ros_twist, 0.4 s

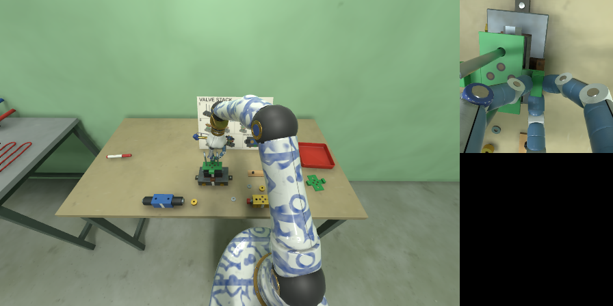R 540 229 122, -10 16 -98, 90 -41 -16, 10, tips 0 -12 147, 12 8 146, -11 6 146. Base. Head 0 48. Camera 19 151 732, 67 0 -74, 0 -100 0

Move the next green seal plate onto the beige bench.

twist: {linear: {x: 0.000, y: 0.000, z: 0.129}, angular: {x: 0.00, y: 0.00, z: 0.00}}
gripper: {position: 0.000}
thumb: {thumb_x: 0.000, thumb_y: 0.005, thumb_z: -0.001}
index: {index_x: -0.004, index_y: -0.008, index_z: -0.003}
middle: {middle_x: 0.005, middle_y: -0.005, middle_z: -0.004}
cmd_vel: {linear: {x: 0.000, y: 0.000}, angular: {z: 0.000}}
head: {pan: 0.00, tilt: 0.00}
